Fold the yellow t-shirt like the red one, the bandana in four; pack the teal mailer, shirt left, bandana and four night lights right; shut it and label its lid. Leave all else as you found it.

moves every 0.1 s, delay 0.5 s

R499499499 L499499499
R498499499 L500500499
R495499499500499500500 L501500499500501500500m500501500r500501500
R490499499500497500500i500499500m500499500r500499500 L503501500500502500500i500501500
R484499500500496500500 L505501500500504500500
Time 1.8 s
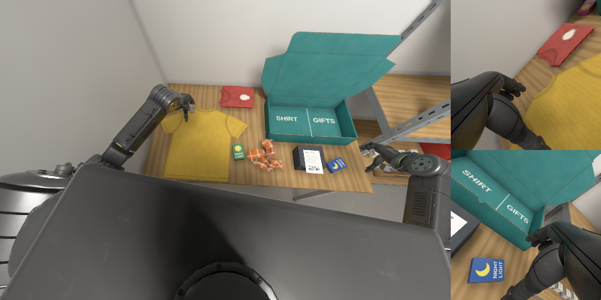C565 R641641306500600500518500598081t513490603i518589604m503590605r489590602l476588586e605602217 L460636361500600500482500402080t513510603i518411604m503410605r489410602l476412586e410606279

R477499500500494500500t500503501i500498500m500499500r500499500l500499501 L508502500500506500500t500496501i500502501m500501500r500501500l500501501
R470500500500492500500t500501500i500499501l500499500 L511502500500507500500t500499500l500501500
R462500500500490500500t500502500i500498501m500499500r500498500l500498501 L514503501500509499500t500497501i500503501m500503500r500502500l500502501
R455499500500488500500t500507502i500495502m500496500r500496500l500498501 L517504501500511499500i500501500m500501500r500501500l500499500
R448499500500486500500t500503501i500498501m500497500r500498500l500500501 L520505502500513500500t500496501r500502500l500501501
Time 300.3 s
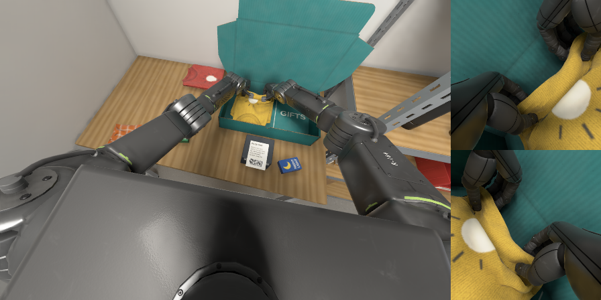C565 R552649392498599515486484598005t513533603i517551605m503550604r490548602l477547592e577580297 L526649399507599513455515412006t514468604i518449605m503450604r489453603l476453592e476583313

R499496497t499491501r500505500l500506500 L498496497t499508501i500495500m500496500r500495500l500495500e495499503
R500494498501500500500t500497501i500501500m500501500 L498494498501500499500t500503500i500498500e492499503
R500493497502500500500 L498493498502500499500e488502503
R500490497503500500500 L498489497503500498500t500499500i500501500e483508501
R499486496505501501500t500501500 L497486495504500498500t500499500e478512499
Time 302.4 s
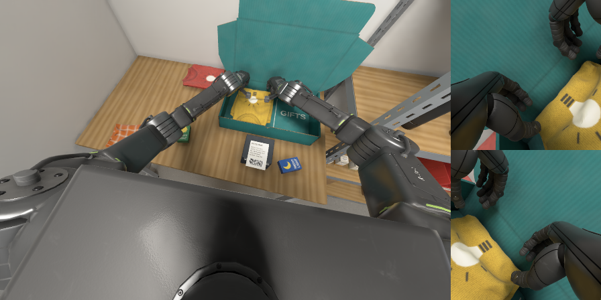C565 R553635388497594533490467594025t512521605i518558605m503558605r490558602l476560592e593582288 L523634396515594530458534416024t513479605i518442605m503442605r489442602l476440592e454596309

R499499500
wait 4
R500496499e499494502 L499495499e501494501
R499490499e499488502 L499489499e501488501
R500481499e499480502 L499481499e502480501
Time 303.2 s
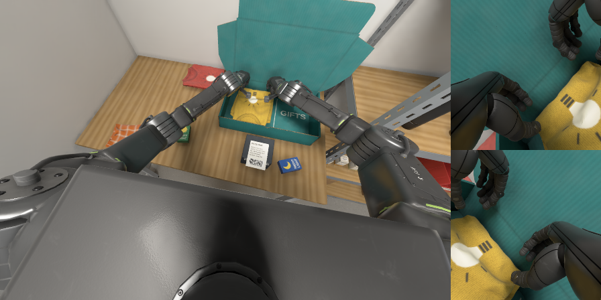C565 R553634389497594533490467594025t512521605i518558605m503558605r490558602l476560592e592582288 L523634396515594530457534416024t513479605i518442605m503442605r489442602l476440592e454596309

R499474498e499475501 L499474499e502475501
R500467498e501470501 L499467498e501471502
R499466498e501470501 L500466498e501470502
R499468499e500471502 L499468499e501471502
R499473499e498473502 L499473499e502473501
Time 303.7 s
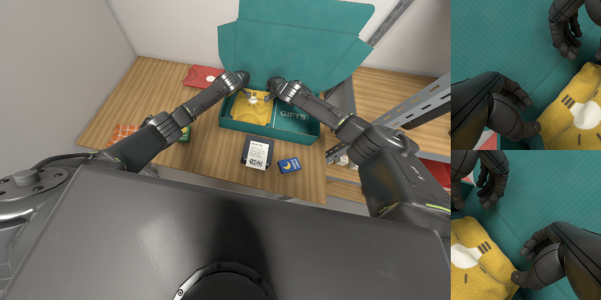C565 R553634389497594533490467594025t512521605i518558605m503558605r490558602l476560592e592581288 L523634396515594530458534416024t513479605i518442605m503442605r489442602l476440592e453596309

R500474499e498474501 L499474499e502473501
R500474499e498474501 L500474499e502473501
R500473499e498474501 L500473499e502473501
R500474499e498475501 L500474499e502473501
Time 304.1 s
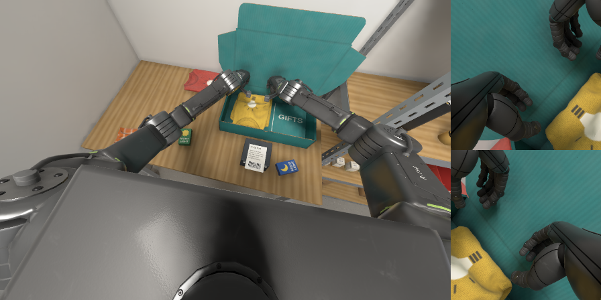C565 R553633388497594533490466594025t512521605i518558605m503558605r490558602l476560592e593581288 L523633396515594530458534416024t513479605i518442605m503442605r489442602l476440592e453596309

R499474499e498475501 L499474498e502473501
R499474499e498474501 L499474498e502473501
R499474499e498474501 L499474499e502473500
R499476499e497475501 L499476499e503473500
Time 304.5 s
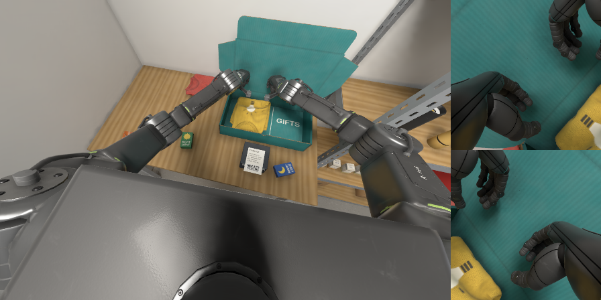C565 R553633388497594533490467594025t512521605i518558605m503558605r490558602l476560592e593580288 L523633396515594530458534416024t513479605i518442605m503442605r489442602l476440592e453596309

R499481498e496478501 L499481499e504475500
Re496486501 Le504483500
R499495498
L500498498
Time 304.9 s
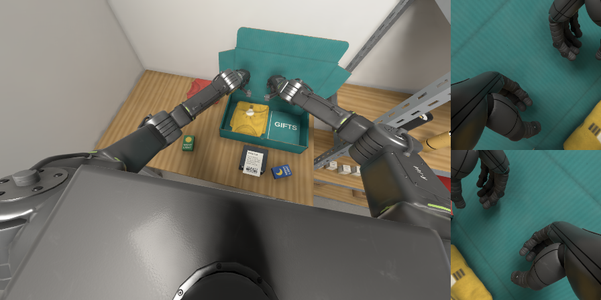C565 R553633388497594533490467594025t512521605i518558605m503558605r490558602l476560592e593581288 L523633396515594530458534416024t513479605i518442605m503442605r489442602l476440592e453596309

hold
hold
hold
hold
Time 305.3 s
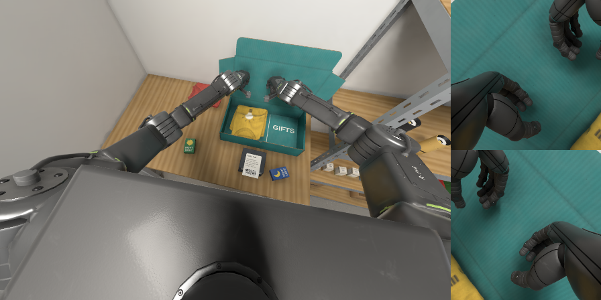C565 R553634388497594533490466594025t512521605i518558605m503558605r490558602l476560592e592581288 L523634396515594531457534416024t513479605i518442605m503442605r489442602l476440592e453596309

R500499498 L497499498
R500499497t500499500r500501500l500501500 L495500496500499500500
R500500494 L492500493500498500500
R500500491500499500500i500501500m500501500r500501500 L488501490500496500500m500499500l501499500
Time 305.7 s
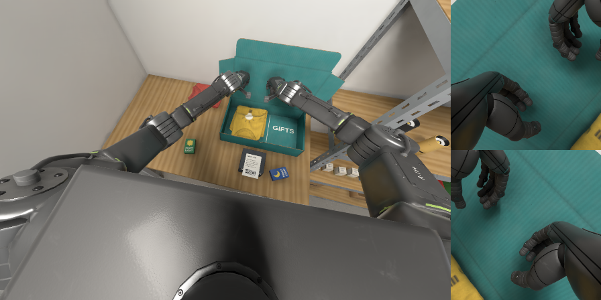C565 R553635388497594533490467594025t512521605i518558605m503558605r490558602l476560592e592581288 L523634395515594530457534416024t513479605i518442605m503442605r489442602l476440592e454596309

R501501487 L483501486500494500500
R502502484t500499500i500502500m500502500r500501500l500501500 L479502483499493500500t500501500i500499500r500499500l500499500
R502503481i500501500 L475503479499491500500
R503504479499500500500t500498500i500501500r500502500l500502500 L470504477499490500500i500499500m500499500r500499500l500499500
R503506476498499500500i500501500m500501500 L466505474499488500500
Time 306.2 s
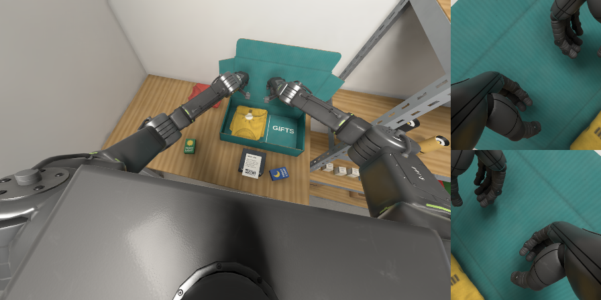C565 R553635387497594533490467594026t512520605i518558605m503558605r490559602l476561592e593581288 L522635394515594531459534416024t513479605i518442605m503442605r489442602l476440592e452597308

R504506473t500498500m500501500l500502500 L461507473498486501500t500501500i500499500m500499500r500499500l500499500
R505507469498499500500t500498500i500502500m500502500r500502500l500502500 L457508471498484501500
R506507467 L454509471498483501500t500502500i500499500m500499500r500499500l500499500
R506508466498499500500t500497500i500503500m500503500r500503500l500503500e517501480 L453509472498481500500t500501500i500499500r500499500l500499500e476512473
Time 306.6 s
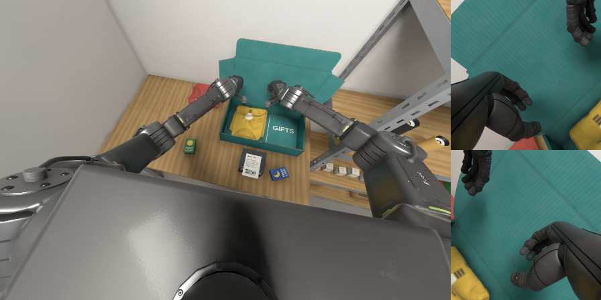C565 R554636383497594533489467594028t512519605i518560605m503560605r490560602l476561592e596583285 L515635389512594531466533412026t513480605i518441605m503441605r489441602l477439592e447602304

R507508465498499500500t501498500i500501500m500501500r500501500l501501500e517500480 L451510473498479500500t500502500i500498500m500499500r500499500l500498500
R507509465498499500500t501496500i500503500m500503500r500503500l501503500e517499479 L451510475498478500500t500501500i500499500m500499500r500499500
R508509465498499500500t500498500i500501500m500501500r500501500l500501500 L451511477498478500500t500502500i500499500m500498500r500498500
R508509465498498500500t500496500i500504500m500504500r500504500l500504500 L451511478498478500500t500501500l500499500
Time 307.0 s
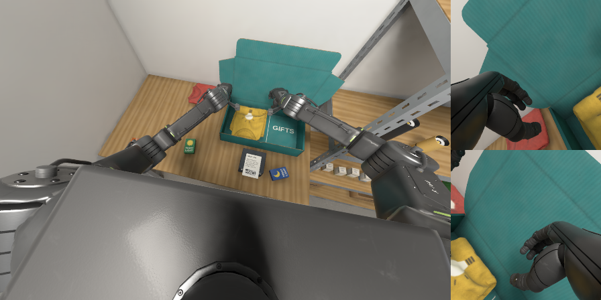C565 R555638374497595531489468594032t512517605i518562605m503562606r490562602l476564592e601584279 L502638380507595531481532407028t512481605i518440605m503440605r489440602l477438592e439608295

R509508465498498500500t500499500i500502500m500502500r500502500l500502500 L452511479498478500500t500501500i500499500l500499500
R510508465498498500500t500496500i500504500m500504500r500504500l500504500 L452511480498478501500i500499500
R511509465497498500500t500498500i500502500m500502500r500501500l500501500 L452512481498478501500t500502500i500498500m500499500r500499500l500499500e499509473
R511509466t500495500i500504500m500504500r500504500l500504500 L452512482498478500500l500499500e509513468
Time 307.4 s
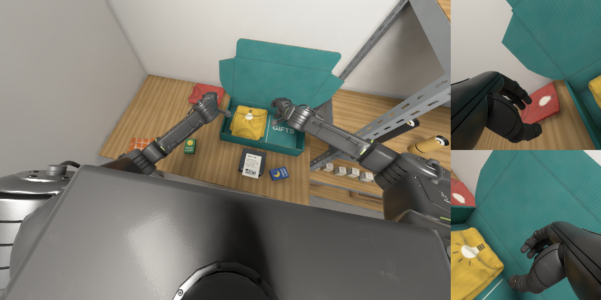C565 R558641363496595530488470595038t513514605i518564605m503564606r489565602l477567592e607585272 L486641372501595530503530405031t512482605i518439605m503439605r489439602l477437592e431612286

R510509466497498500500t500498500i500502500m501502500r500502500l500502500 L453513482498478500500m500498500r500498500l500498500e517515465
R510510466t500495500i500505500m501504500r500505500l500504500 L453514482498478500500i500499500m500499500r500499500e523515466
R510510466498499499500t500497500i500503500r500503500 L453514482498478500500t500501500i500499500m500499500r500499500e526513469
R509511466498499499500t500495500i500504500m500505500r500505500 L453515482498478500500e529512472
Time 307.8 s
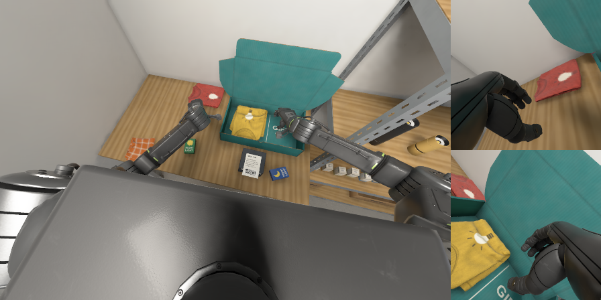C565 R561644351496596528486472595044t513511605i518568605m503568606r489568602l477570592e612585264 L470645365494596527527528408033t512483605i518438605m503438605r489437602l477436592e426614277

R508511467498498499500i500503500l500502499 L454516483498478499500t500502500i500499500m500499500r500499500l500499500e525508479
R507513467497498500500t500496500i500504500m500504500r500504500l500503499 L455517483498478499500
R506514467497498500500t500496500i500504500m500503500r500503500l500504498 L455517484498478499500i500499500m500499500r500498500l500498500
R505515466497499500500m500503500r500503500l500503499 L455517484498477499500i500499500m500499500l500499500
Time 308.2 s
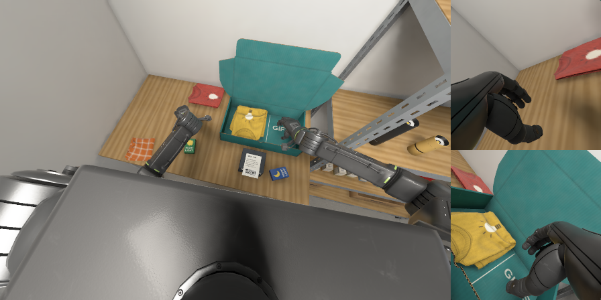C565 R565648340495597525484475595053t512507605i518572605m504572606r489572602l477575592e617583256 L454649359489597523549525416036t512485605i518436605m503436605r489436602l477434592e429619266

R505516465497499499500t500497500i500503500m500504500r500504500l500503499 L456517485498477498500t500501500i500498500m500498500l500499500
R505517465497499499500r500503500 L456519485498478498500i500499500m500499500
R504518466t500497500i500503500m500503500r500503500l500504498 L457520486498478498500t501502500i500499500m500499500r500499500l500499500
R503519468498498500500l500502499 L457521486498479498500i500499500
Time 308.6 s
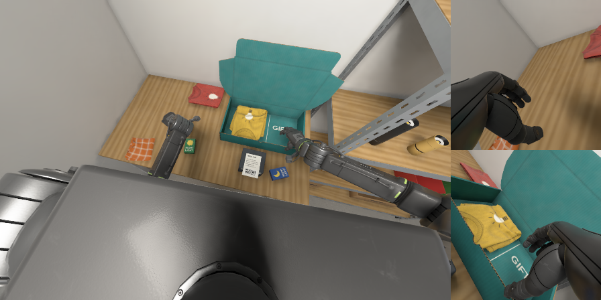C565 R568652329496597523482477596062t512502605i518576605m504577606r489577602l477578591e620582248 L439654354485597517568522431039t512487605i518435605m503435606r489435602l477433592e436622258

R502521471497498500500t500497500i500503500m500503500r500502500l500502499 L458522486499479498500m500499500r500499500l500499500e497499507
R501521476 L460522487499480498500t500501500i500499500e495499508
R500521480497499499500 L462522487499482499500i500499500m500499500r500499500l500499500
R499520484e497506498 L466523489499485499500
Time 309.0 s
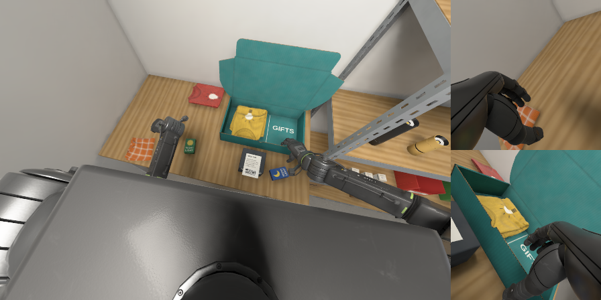C565 R570657318496598519481480596069t512498605i518580606m504581606r489581602l477581589e622581241 L424660349484598511584519450041t512487605i518434605m503434606r489433602l477432592e438622257

R499520488 L469523489499488499500
R499518491499500500500 L474523491500490499500
R500517493 L478522492500492499500
R499514494 L482519493500493499500
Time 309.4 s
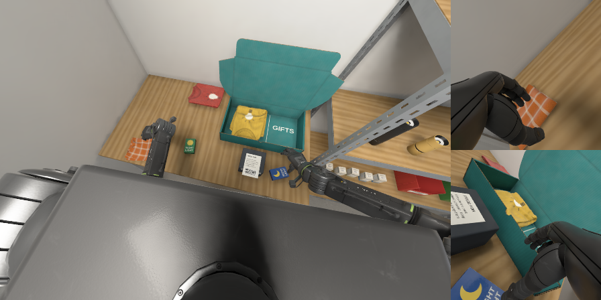C565 R570664309496599517479483596076t512495605i518584605m504584606r489583602l477582589e622582236 L410668345485599506594516471043t513489605i518433605m503433606r489432602l477431592e437622258

R499512496 L485515494500495500500t500501500i500499500m500499500r500499500l500499500
R499508497 L489510496500496500500
R500506498 L493507497
hold
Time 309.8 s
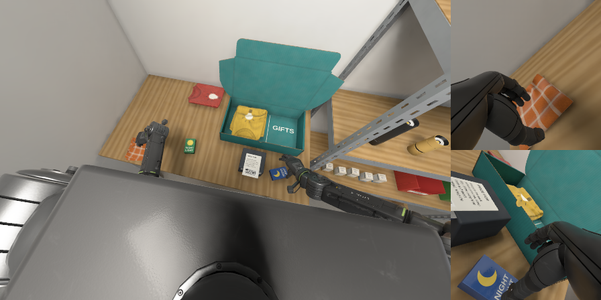C565 R570671305496599515479485596076t512495605i518584605m504584606r489583602l477582589e620585235 L400676341485599503598515485044t513489605i518432605m503432606r489432602l476430592e435621261

hold
hold
hold
hold
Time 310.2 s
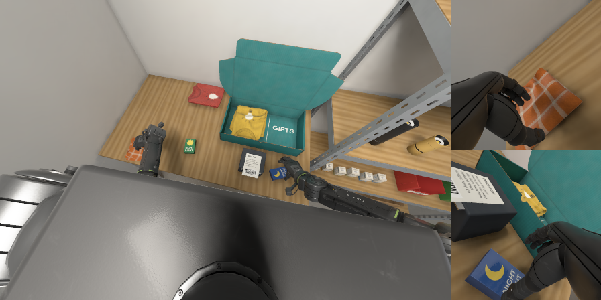C565 R570675304496599515479485597076t512495605i518584605m504584606r489583602l477582589e619587235 L396681340486599502599514491045t513490605i518432605m503431606r489431602l476429592e435621263

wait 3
R500501499499500499500 L499501500
R500503499498500499500r500501500l500502499 L499502500500499499500i500501500m500501500l501501500
R499507499497500499500 L500505500
R498511499495500499500t500499500i500501500 L501507499500498499500t500499500r500501500l500501500
R498514500495500499500 L501509499500498499500
R499515500494501498500 L501509499500497499500m500501500
R499516500494500498500 L501510500500497498500
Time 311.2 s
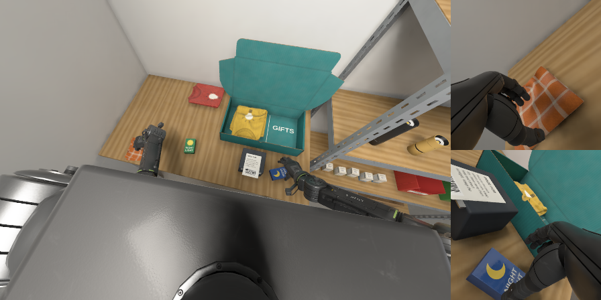C565 R570676304497599514479485597076t512495605i518584605m504584606r489583602l477582589e619588235 L395682339486599501599514491046t513490605i518431605m503431606r489431602l476429592e434621264

R499516500495500498500t500501500i500499500 L502510500500497498500r500501500l500501500
R498517499496500499500t500504501i500498501 L502510499500497498500t500499500i500501500
R499516499t500501500i500499500 L501510499
R499513499498500500500t500503501i500498501m500499500 L501507499500498499500
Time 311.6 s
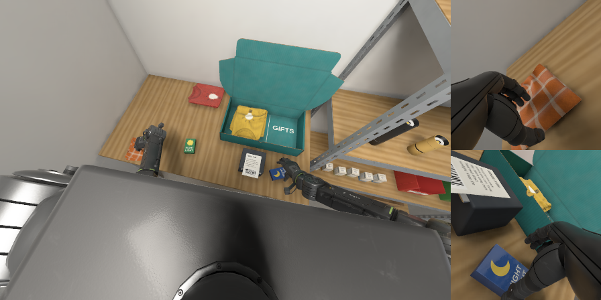C565 R570679304498599510479490597077t512494605i518585605m504584606r489584603l477584588e618589237 L395684339487599501599513493044t513489605i518432605m503432606r489432602l477430592e435621265

R500509499498500500500t500507501i500495501m500498500 L500505499
R500505500t501513502i500495501m500496500 L500503499
Rt501513501i500494500
Rt500492498i500505498m500502499
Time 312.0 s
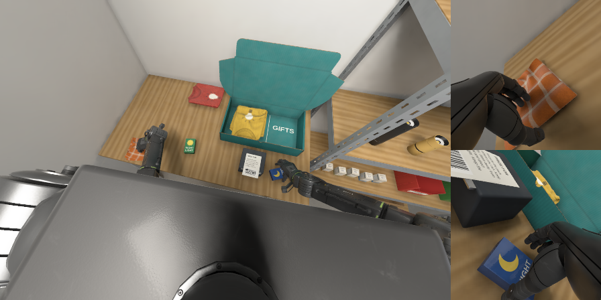C565 R570685304500600504479496598076t512496605i518584606m504584606r489584603l477584588e616592240 L396687339489599500599511497043t513489605i518432605m503433606r489432602l477431592e436620267

Rt499489498i500506498m500499500r500498500l500498501
Rt500490498m500499500r500495500l500497502
Rt500503500i500498500m500497500
Rt500500499i500498500r500499500
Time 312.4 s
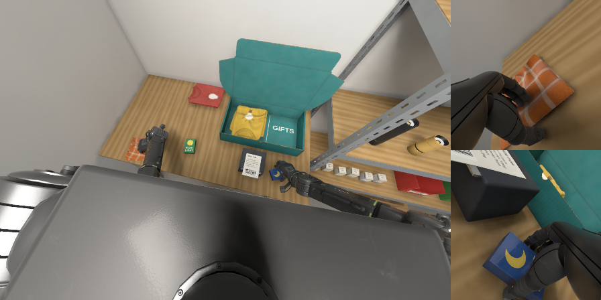C565 R570688303500600501479499598065t513503606i518579607m504582606r489584603l477584588e614593241 L396689339489599500599511498043t513489605i518433605m503433606r489433602l477431592e436620269

Rt500501500r500499500
Rt500508501i500495501m500497500
Rt500503500i500496500r500497500l500498501
Rt500502499m500496500r500496500
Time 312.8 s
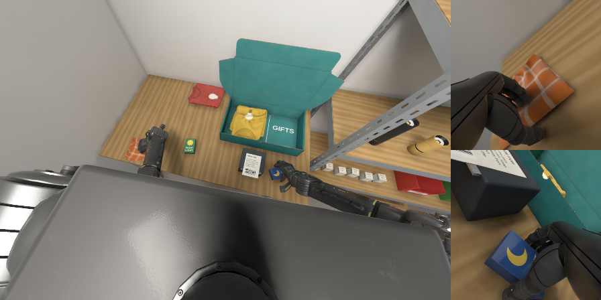C565 R570689304500600501479499598071t512498605i518582605m504580605r489582602l477582589e614594242 L396689340490599500599510498042t513488605i518433605m503433606r489433602l477431592e436620269

Ri500499499l500498501
Rt500501500l500498501
Rt500508500i500496500m500496500r500496500l500495501
Rt500515500i500492501m500494500 Lt499500500
Rt501518498i500490500m500493499
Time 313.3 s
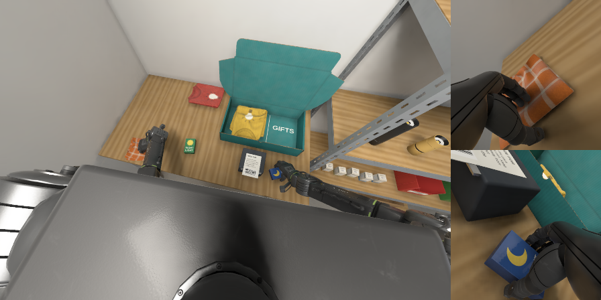C565 R570689304500600501479499598060t513504605i518577606m504577605r489579602l477580590e614594242 L396689340490599500599510498042t513488605i518433605m503433606r489433602l477431592e436620269

Rt501512499i500493500r500494500l500495500
Rt501514498i500492499m500493499r500493500l500495500
Rt500516498i500491499r500498500l500496500
Rt499518497i500490499m500493499r500499499l500497500
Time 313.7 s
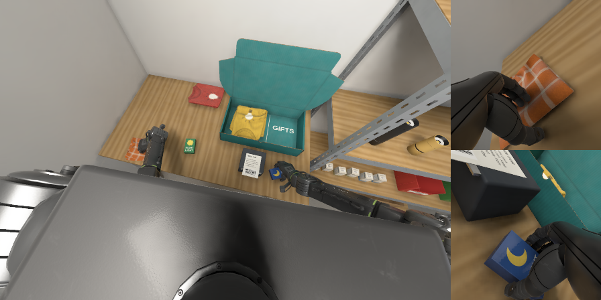C565 R570689304500600501479499598056t513506605i518575605m504574605r489575602l477576591e614594242 L396689340490599500599510498042t513488605i518433605m503433606r489433602l477431592e436620269

Rl500499500
Rl500499500
hold
hold
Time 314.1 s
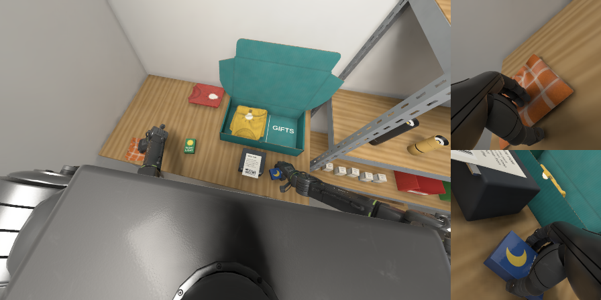C565 R570689304500600501479499598050t514509605i518571606m504571605r489571603l477570592e614594242 L396689340490599500599510498042t512488605i518433605m503433606r489433602l477431592e436620269

L499501499500500499500
L499503499500500498500
L499503499500500497500
L499502499
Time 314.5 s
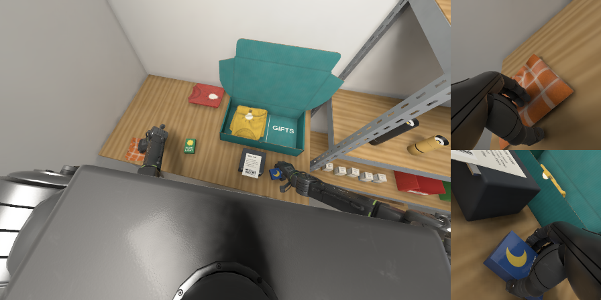C565 R570689304500600501479499598050t513509604i518571605m503571605r489571602l477569591e614594242 L396689340490599500599510498042t512488605i518433605m503433606r489433602l477431592e436620269

Lt500497500i500502500m500501500r500502500l500502500
L498501499t500493499i500504499m500503499r500506500l500506500
L497501499500500501500t501487498i500507499m500504499r500506500
L496501499t502480496i500510499m500506499r500505500l500504500
Rt498519498i500491500r501498500l501498500 L496501500500500502500t501485497m500505499r500504500l500504500
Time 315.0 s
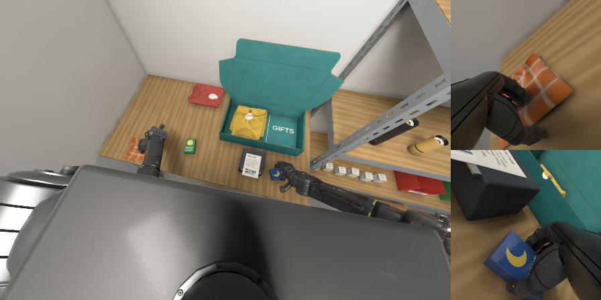C565 R570689304500600501479499598050t513509604i518571605m503571605r489571602l477569591e613594242 L396690340492600500600508498042t512488604i518433605m503433606r489433602l477431592e436620269

L497500500t501490498i500507499m500506499r500505500l500505500
L498500499500500502500t500496500m500505500r500505500l500505500
L497501499t500501501i500502500r500505500l500505500
L497501499500500502500t499502501r500504500l500504500
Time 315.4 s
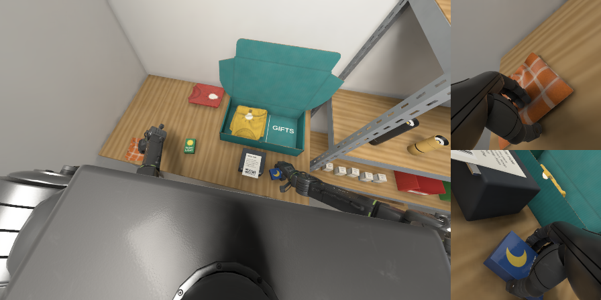C565 R570689304500600501479499598050t513509604i518571605m503571605r489571602l477569591e614594242 L396690339493600500600507498029t513479603i518439605m503436605r489438602l477437592e436620269

L497502499500500502500t499503501m500501500r500504500l500504500
L497502499500500502500
L497501499500500502500t500502501
L497502499500500503500t500498500i500502500m500502500
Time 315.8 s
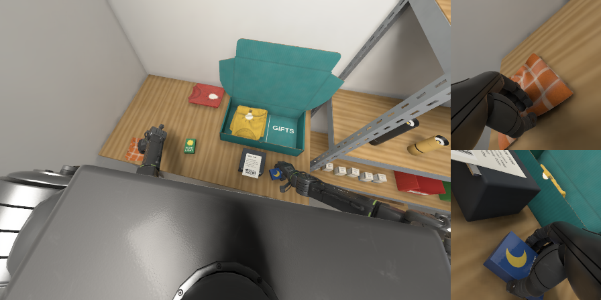C565 R570689304500600501479499598050t512508605i518571606m503571605r490571602l477569591e614594242 L395690340491600500600509498009t514467601i518447604m503443604r489444602l476442592e436620270

R499499499 L496502499500500503500t501491498i500505499m500503500
L496502499500500503500t501487496i499507498m500504499r500501500l500501500
L497502499500500503500t501488496i499507498m500505499r500502500l500502500
Lt501492497r500502500
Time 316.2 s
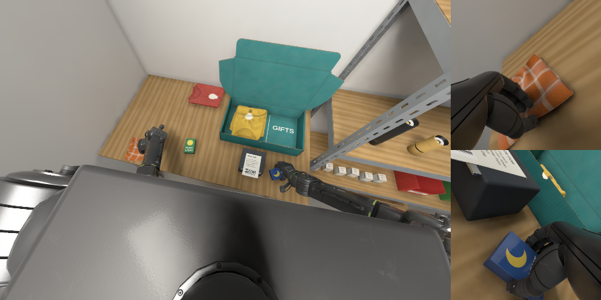C565 R570689304500600501479499598050t512508605i518571606m503571605r490571602l477569591e613594242 L394690340488599500599512498012t513470602i518447604m503445604r489448602l476447592e435620270

L499501498t501495498i500505499m500502500r500502500l501502500
L499501498t501500500i500502500r500502500l501502500
Rt500519497r500498500l499498501 Lt500502501i500501500r500502500
Lt500504502i500500501m500500501l500502500
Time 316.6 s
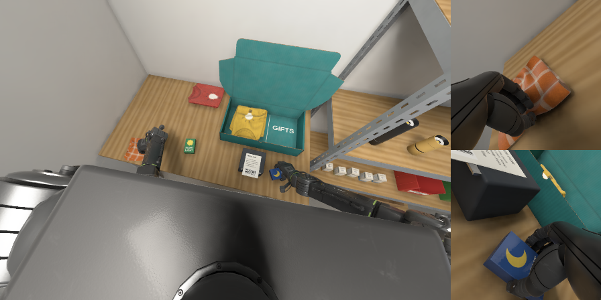C565 R570689304500600501479499598050t512508605i518571606m503571605r490571602l477569591e614594242 L393690340485599500599515498004t513465602i517449604m503448604r489449602l476448592e435619271

Lt500505502i500499501
Rl500499500 Lt500505502m500499501r500501500
Ll500501500
Lt500503501m500500501r500501500
L499502499t500499500i500502500m500501500
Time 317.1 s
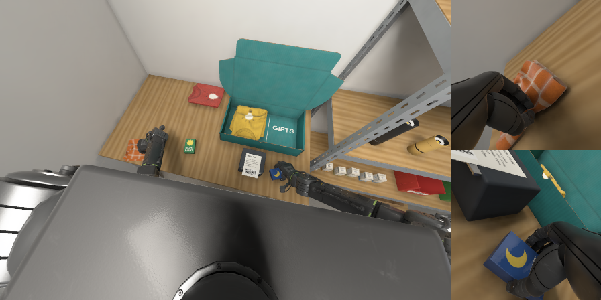C565 R570689304500600501479499598050t512508605i518571606m503571605r490571602l477569591e614594242 L393690340483599500599517498001t513464601i517451604m503450604r489452602l477450592e435619271

L498503499t501497499i500503499m500502499
Lt501490497i500506498m500503499r500501500
L498502499t502486495i500508497m500504499l500501500
L497502499
Lt502487494i500508497m500505498r500501500
Ll500501500
Li499509497r500501500
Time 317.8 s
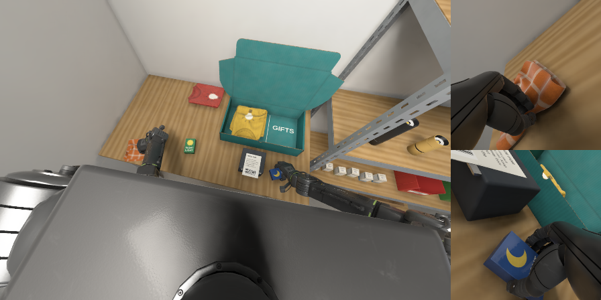C565 R570689304500600501479499598050t513509604i518571606m503571605r490571602l477569592e614594242 L392690340483599500599517498002t513466602i517452605m503450605r489454602l477452592e435619271

hold
L499501498
Lt502486494r500501500
Ll500501500
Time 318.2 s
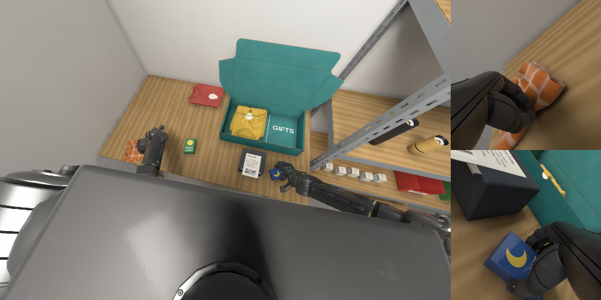C565 R570689304500600501479499598050t513509604i518571606m503571605r490571602l477569592e613594242 L392690340483599500599517498000t513464602i518452604m503451604r489455602l477453592e435619271

Lm501505499
hold
Li500510497
L500502499r500501500
Rt501519498i499491499l501499500 Lt502485494i500510496m500505498l500501500
hold
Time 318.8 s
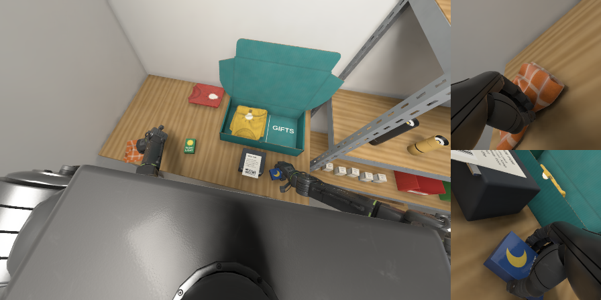C565 R570689304500600501479499598050t513509604i518571606m503571605r490571602l477569592e614594242 L392690340483599500599517498000t513464602i517452605m503452605r489456602l477455592e435619271

R499498500 L500501499500500500500i499510496m500505498
R499496500 L499498499500500501500t501485493
R500491499501500500500 L497494499500500502500r500501500
R500487499 L496489499500500503500
R501483498502499500500 L495484498500500504500
R502481498502499500500 L495482498500500505500
R501480498 L495481499500500505500
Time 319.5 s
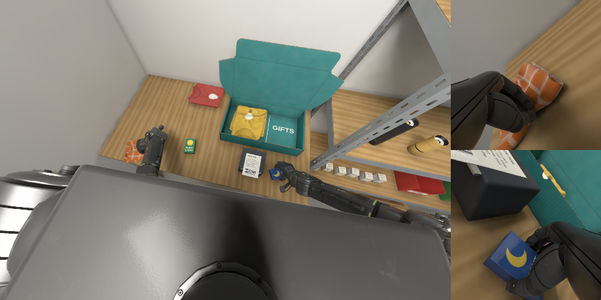C565 R570689304500600501479499598050t513509605i517571605m503571605r490571602l477569592e614594242 L392690340483599500599517498000t514464603i518453605m503453605r489457602l477456592e435619271

R501481499502500501500 L495481500501501505500
R500483499502499501500 L496483499501501505500
R501487499 L497487499
R500491499 L498491499500501503500
